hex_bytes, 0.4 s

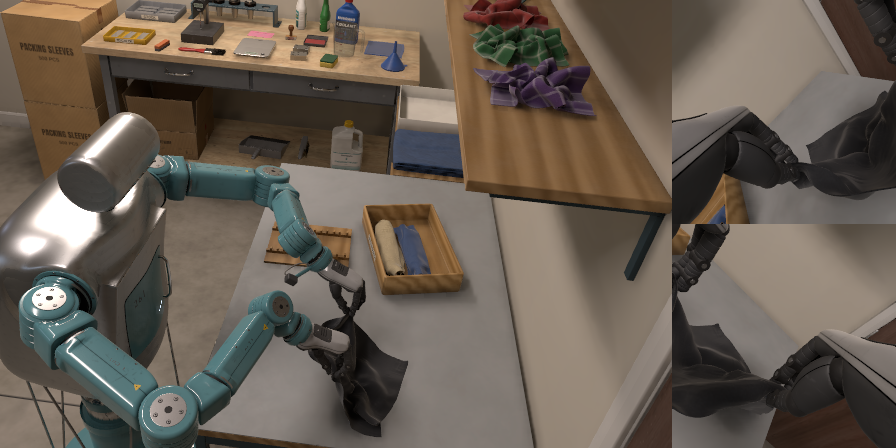R 63 1006 842, 18 98 -1, 98 -18 -5, 0, tips 15 34 125, 23 49 125, 3 49 126. L 96 1006 1020, 17 98 -4, -96 18 20, 0, tips 14 -37 125, 20 -52 126, 4 -48 126. Base. Camera 1960, 4 59 80, 100 -6 0

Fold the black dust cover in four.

8778DA55B6AF7EA841FFF8008008008008008008008008006F878B5449557DD7A2FFF800800800800800800800800800800800800
